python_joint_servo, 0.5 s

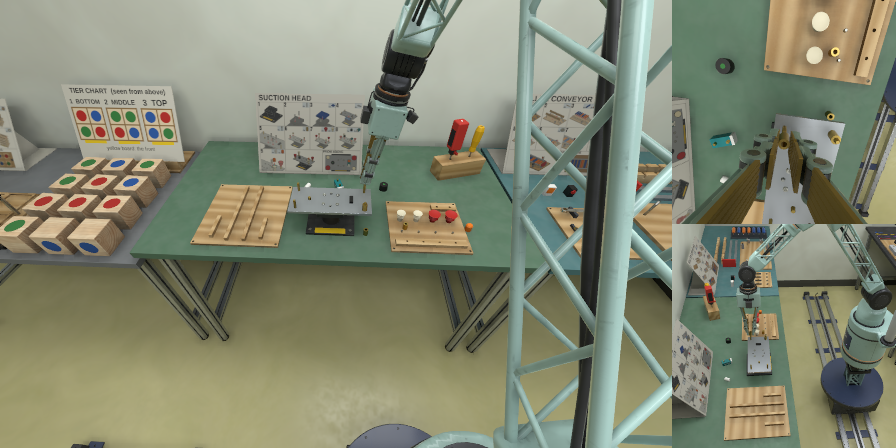R joints -7 33 103 14 44 -93, 774 154 155, 0 17 -99, -100 0 0, 15. Torso joints 52. Camera 60 214 674, 69 3 -72, 5 -100 0
arm.servo_j([-0.128, 0.572, 1.795, 0.249, 0.768, -1.624])
arm.gripper.move(0.015)
torso.move(0.052)

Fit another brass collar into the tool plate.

arm.servo_j([-0.128, 0.582, 1.800, 0.251, 0.756, -1.628])
arm.gripper.move(0.011)
